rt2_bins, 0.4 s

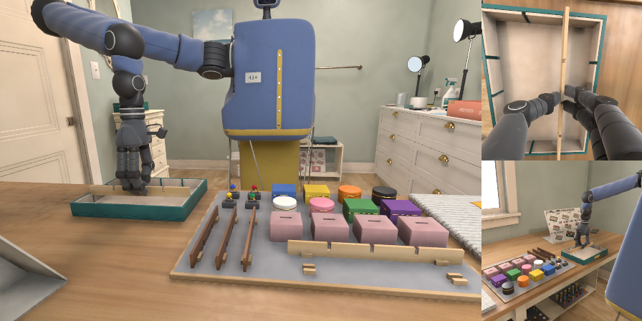R 639 -309 821, 6 2 -100, 100 0 6, 0, tips 0 -11 176, 15 10 177, -15 10 177. Base. Camera 1246 64 1059, -95 -16 -26, -15 99 -2

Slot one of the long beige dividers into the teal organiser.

0 127 129 121 126 129 131 255 128 128 128 128 128 128 128 128 128 128 128 128
